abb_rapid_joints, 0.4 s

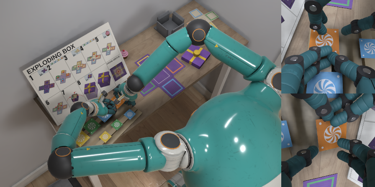R joints 147 7 -118 85 101 -46 89, 471 176 827, 36 9 -93, 90 24 37, 30, tips 0 -25 146, 12 23 147, -12 22 147. L joints 105 96 -104 114 -41 32 -162, 468 236 823, 18 -65 -74, -97 -25 -1, 0, tips 0 7 145, 12 -2 146, -12 -2 145. Torso joints 389. Base. Camera -162 503 2021, 43 -29 -85, -56 -83 0
T_ROB_R: MoveAbsJ [147.5,7.3,-117.6,85.2,101.4,-45.6,89.4], vmax, fine, tool0;
T_ROB_R: g_MoveTo 30.1;
T_ROB_R: Set_thumb [0.0,-24.6,145.5];
T_ROB_R: Set_index [11.5,22.8,146.6];
T_ROB_R: Set_middle [-11.5,22.4,146.7];
T_ROB_L: MoveAbsJ [105.3,96.4,-104.2,114.4,-40.6,31.7,-162.5], vmax, fine, tool0;
T_ROB_L: g_MoveTo 0.0;
T_ROB_L: Set_thumb [0.0,7.1,144.7];
T_ROB_L: Set_index [11.5,-2.0,146.0];
T_ROB_L: Set_middle [-11.5,-2.0,144.8];
Set_torso [388.8];
Set_base [0.0,0.0,0.0];

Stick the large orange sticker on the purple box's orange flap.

T_ROB_R: MoveAbsJ [147.3,6.2,-119.0,84.6,101.5,-44.3,89.8], vmax, fine, tool0;
T_ROB_R: g_MoveTo 29.7;
T_ROB_R: Set_thumb [0.0,-24.0,145.6];
T_ROB_R: Set_index [11.5,22.5,146.7];
T_ROB_R: Set_middle [-11.5,22.7,146.7];
T_ROB_L: MoveAbsJ [105.0,96.2,-104.4,114.3,-40.6,31.7,-162.6], vmax, fine, tool0;
T_ROB_L: Set_thumb [0.0,5.3,144.5];
T_ROB_L: Set_index [11.5,-1.6,145.4];
T_ROB_L: Set_middle [-11.5,-2.1,145.8];
Set_torso [387.7];
Set_base [-0.1,0.0,0.0];
